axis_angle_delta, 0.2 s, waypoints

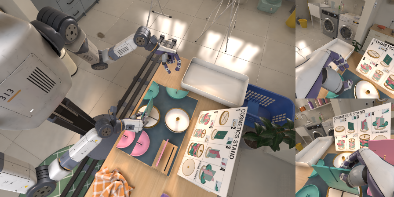R 412 175 184, 5 80 -60, 100 -2 6, 0, tips 15 39 124, 24 54 125, 6 53 125, -10 42 56, -22 42 51. L 464 421 312, 54 -46 -70, -65 -76 0, 30, tips 15 -24 124, 24 -69 125, 6 -69 125, -10 -40 66, -21 -39 60. Camera 550 -33 922, -20 37 -91, 90 44 -1

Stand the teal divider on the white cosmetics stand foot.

right position: 0.0 -0.1 -0.4; rotation: 0.85 -0.51 0.12 0.4; thumb: 0.1 1.8 -0.7; index: -0.2 -1.0 -0.4; middle: -0.1 -0.9 -0.5; ring: 0.0 0.0 0.0; little: 0.0 0.0 0.0
left position: 0.0 0.0 0.0; gripper: 3.0; thumb: 0.0 0.0 0.0; index: 0.0 0.0 0.0; middle: 0.0 0.0 0.0; ring: 0.0 0.0 -0.1; little: 0.1 0.0 0.0
